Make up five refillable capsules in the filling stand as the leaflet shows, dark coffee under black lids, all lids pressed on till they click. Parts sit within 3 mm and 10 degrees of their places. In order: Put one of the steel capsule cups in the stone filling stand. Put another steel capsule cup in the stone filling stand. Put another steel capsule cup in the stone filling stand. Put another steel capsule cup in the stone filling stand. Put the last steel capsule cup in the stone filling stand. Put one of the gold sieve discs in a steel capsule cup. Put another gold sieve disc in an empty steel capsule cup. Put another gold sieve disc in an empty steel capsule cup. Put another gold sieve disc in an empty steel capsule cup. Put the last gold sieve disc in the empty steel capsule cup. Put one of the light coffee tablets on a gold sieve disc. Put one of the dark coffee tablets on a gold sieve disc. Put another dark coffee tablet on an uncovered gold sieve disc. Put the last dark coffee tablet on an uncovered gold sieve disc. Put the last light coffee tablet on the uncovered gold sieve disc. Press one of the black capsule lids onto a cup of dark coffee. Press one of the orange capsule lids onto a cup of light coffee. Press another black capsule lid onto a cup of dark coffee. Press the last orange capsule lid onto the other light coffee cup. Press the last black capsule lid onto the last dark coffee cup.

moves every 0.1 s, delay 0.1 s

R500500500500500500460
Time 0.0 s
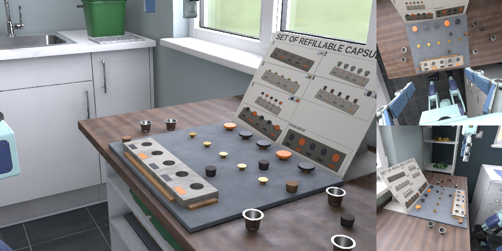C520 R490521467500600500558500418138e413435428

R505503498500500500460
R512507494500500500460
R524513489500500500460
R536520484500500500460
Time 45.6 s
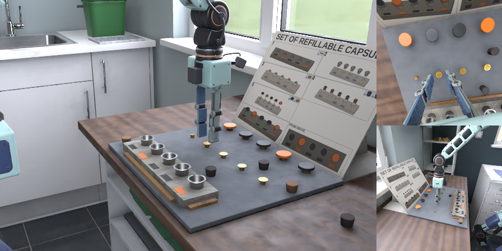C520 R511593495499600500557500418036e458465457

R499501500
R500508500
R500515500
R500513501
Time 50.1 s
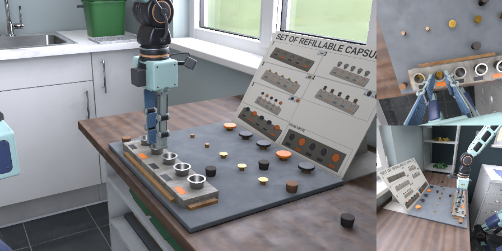C520 R481589475500600500557500418032e440447446

hold
hold
R500494500
R504487500500500500504
R519483501
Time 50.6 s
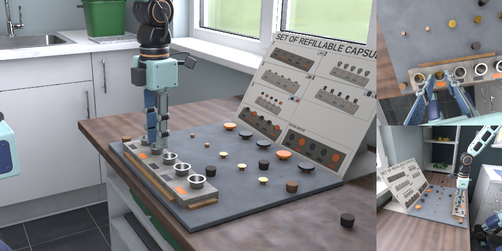C520 R481589475500600500557500418032e439447446

R536484503
R546490504500500500500
R550496504
R550501504
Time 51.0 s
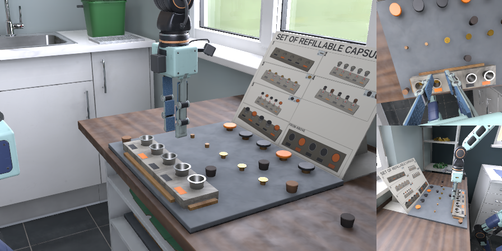C520 R495582477500600500557500418036e443448444

R548506503
R542516503
R533525502
R519525502
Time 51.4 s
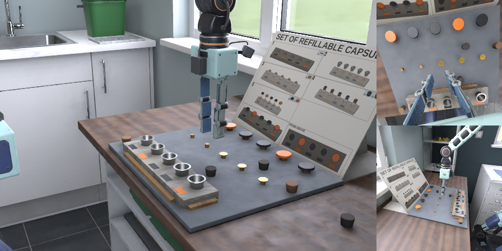C520 R515585478499600500557500418036e456458447

R507518501
R501509500
R499503500
hold
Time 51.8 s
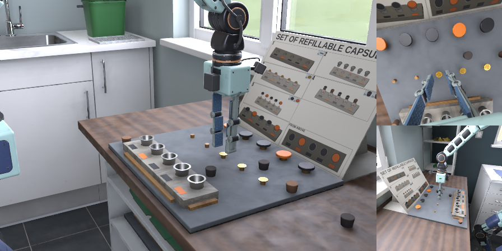C520 R520593479499600500557500418036e462464449

hold
R501508501
R501516501
R500513500
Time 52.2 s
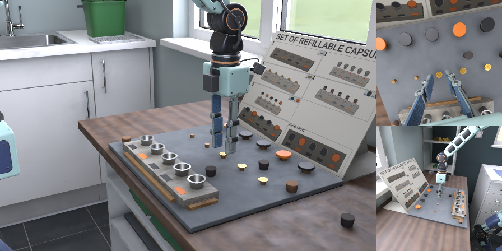C520 R520595479500600500557500418036e462465449

R500505500
R500501500
hold
R500500500500500500479
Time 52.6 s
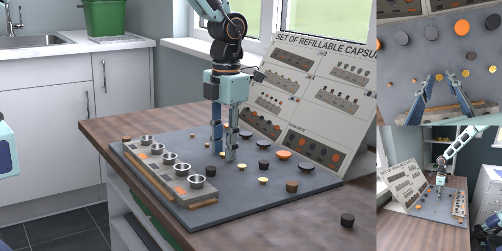C520 R520598479500600500557500418036e463467450

hold
hold
hold
hold
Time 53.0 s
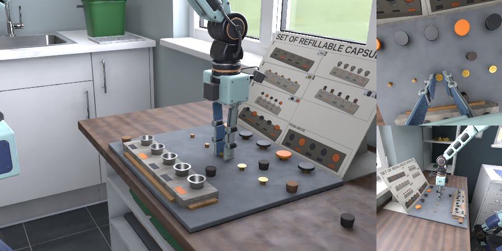C520 R520598479500600500557500418019e463467450

hold
R500500500500500500496
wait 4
R500494500
R499486500
R496472499
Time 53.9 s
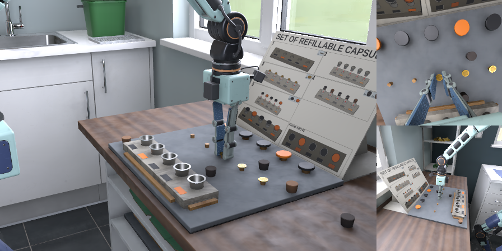C520 R520597479500600500557500418018e463466450

R493461496
R483460491
R472470485
R464484481
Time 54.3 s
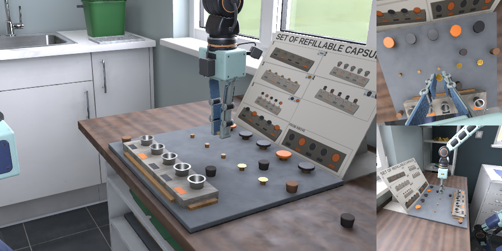C520 R517583477501600500557500418018e455457446

R459497478
R458506478
R462508480
R471507485
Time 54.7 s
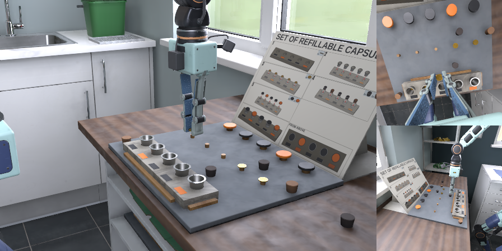C520 R500580468501600500557500418018e443447440

R482505491
R492503496
hold
R500500500
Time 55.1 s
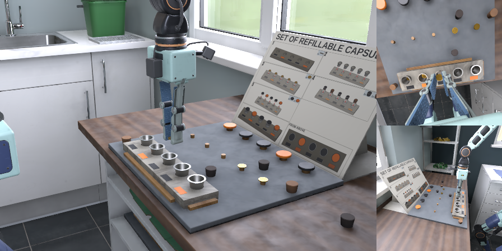C520 R491582463500600500557500418018e439445438

hold
R500501500
R497508498
R494514496
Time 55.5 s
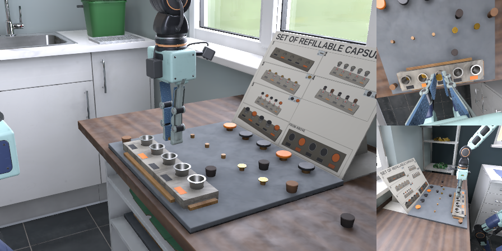C520 R491582463500600500557500418018e439445438

R495515496
R498512498
R499509499
R499505500
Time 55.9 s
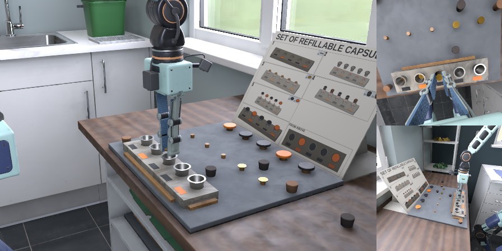C520 R489589462500600500557500418018e442447439

R499502500
R500501500500500500514
hold
hold
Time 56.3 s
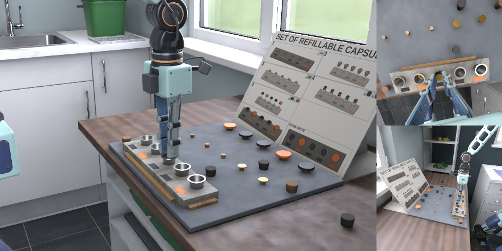C520 R489590462500600500557500418018e443447440

hold
hold
hold
hold
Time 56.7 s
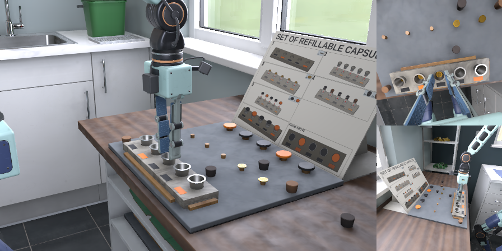C520 R489589462500600500557500418032e443447440

hold
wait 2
R500493500
R504487500500500500504
R520483500
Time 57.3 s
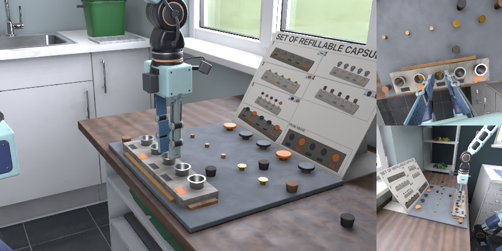C520 R489588462500600500557500418032e442447439

R537484500
R548490500
R551496500
R552501500
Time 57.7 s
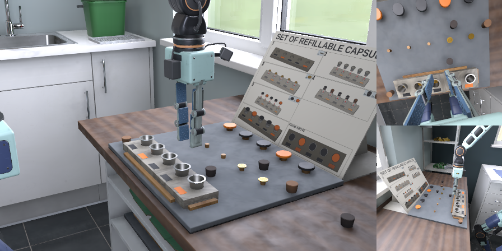C520 R503582462500600500557500418036e446449438

R550505500
R543516500
R533525500
R519525500
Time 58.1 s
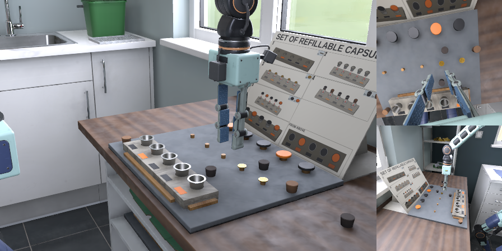C520 R524585462499600500557501418036e460459440

R507519500
R501510500
hold
hold
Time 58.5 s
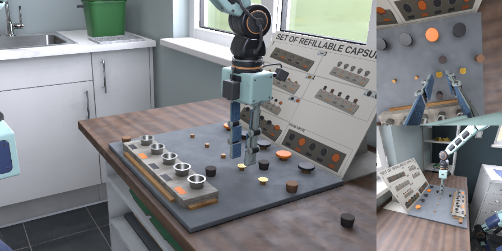C520 R529593462499600500557500418036e466466441

hold
R500509500
R500516500
R500513500
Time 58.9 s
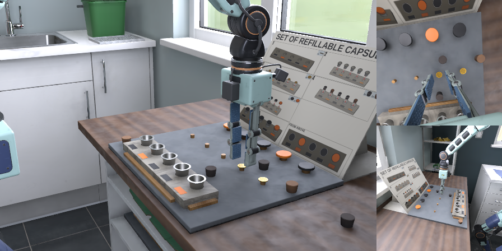C520 R529595462500600500557500418036e466466441

R500505500
hold
hold
R500500500500500500479
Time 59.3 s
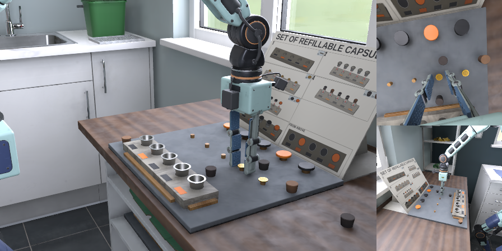C520 R529598462500600500557500418036e467468442

hold
hold
hold
hold
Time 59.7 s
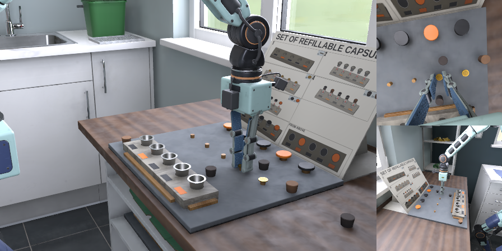C520 R529598462500600500557500418018e467468442

hold
R499495500500500500496e499497496
R499487500
R498474499
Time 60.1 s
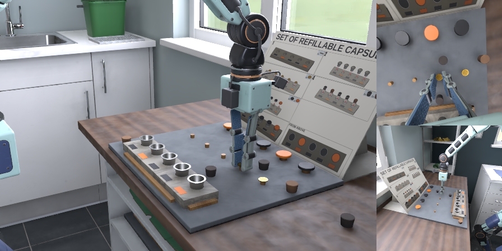C520 R529597462500600500557500418018e467468441

R495462498
R484461494
R472468489
R461482484
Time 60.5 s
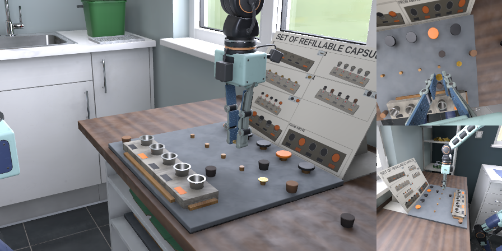C520 R524582460501600500557500418018e459459438

R455496481
R455505481
R459508483
R469507488
